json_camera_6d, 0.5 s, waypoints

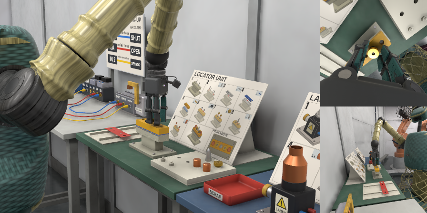R -13 40 1650, -1 98 20, -46 18 -87, 35. Camera 520, 0 -98 -21
{"arm": {"position": [-0.013, 0.040, 1.650], "rotation": [0.888, 0.097, -0.449, -0.460, 0.177, -0.870], "gripper": 0.035}}

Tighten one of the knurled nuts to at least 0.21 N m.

{"arm": {"position": [-0.013, 0.039, 1.651], "rotation": [0.838, -0.106, 0.535, 0.545, 0.177, -0.819], "gripper": 0.035}}
